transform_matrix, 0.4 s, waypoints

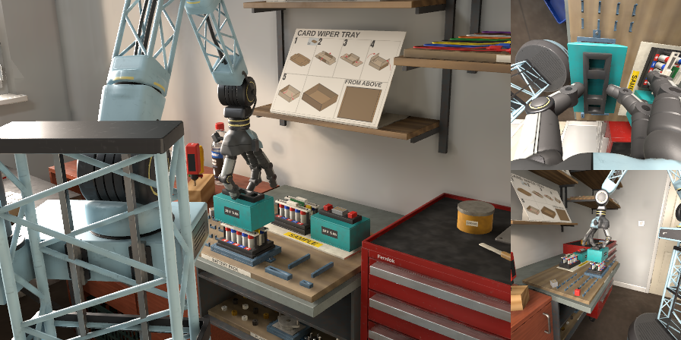R 616 -107 1073, 1 0 -100, 83 -56 1, 37, tips 0 -32 175, 30 95 176, 0 28 178, -30 95 177. Base. Camera -934 -416 1633, 94 16 -31, 16 -99 -4
matrix: 0.557 0.830 0.008 0.616 0.830 -0.557 -0.004 -0.107 0.001 0.009 -1.000 1.073; gripper: 0.037; thumb: 0.000 -0.032 0.175; index: 0.030 0.095 0.176; middle: 0.000 0.028 0.178; ring: -0.030 0.095 0.177
base: 0.000 0.000 0.000

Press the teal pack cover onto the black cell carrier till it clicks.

matrix: 0.560 0.828 0.000 0.616 0.828 -0.560 -0.006 -0.108 -0.005 0.004 -1.000 1.064; gripper: 0.022; thumb: 0.000 -0.004 0.165; middle: 0.000 -0.013 0.158; ring: -0.030 0.095 0.176
